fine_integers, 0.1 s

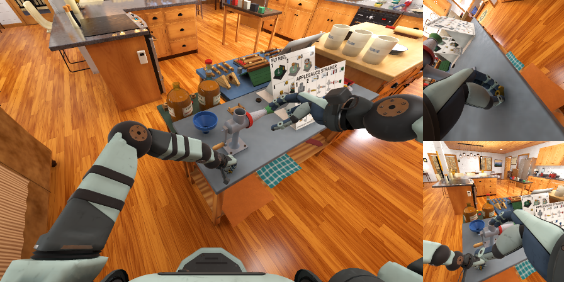R 435 -162 414, 17 72 -67, 98 -20 4, 64, tips 13 1 104, 20 77 105, 5 78 105, -8 33 55. L 505 -85 13, 0 0 -100, -64 77 0, 9, tips 13 -28 105, 20 -49 105, 5 -49 106, -8 -34 48. Base. Head 0 50. Camera 131 -2 678, 64 0 -77, 0 -100 0
43531,-16244,41351,-19154,-16015,-8916,6435,1276,57,10424,2010,7748,10546,533,7755,10503,-844,3346,5497,50458,-8498,1307,10743,-29502,22,857,1293,-2781,10500,2015,-4915,10520,540,-4881,10571,-825,-3448,4815,0,0,0,1,8717

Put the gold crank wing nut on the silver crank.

43539,-16246,41348,-19154,-16014,-8913,6468,1287,70,10402,2002,7781,10547,577,7734,10499,-843,3351,5466,50448,-8491,1366,10741,-29489,6,0,1454,-4098,10093,1906,-4342,10347,488,-4125,10262,-822,-3488,4783,4,-5,-1,10,8718
